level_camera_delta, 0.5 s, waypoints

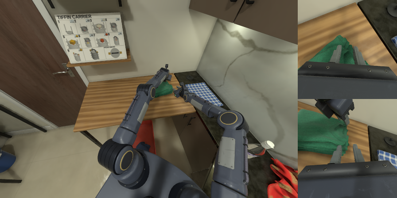R 245 622 674, -22 41 88, 88 -32 36, 30. L 175 629 818, 24 76 61, 93 0 -37, 32. Base. Head 29 49. Camera 719, 0 75 66, 100 0 0

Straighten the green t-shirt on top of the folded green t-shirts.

R500500500500500500500 L500523499501500500500 B500500500 E501500
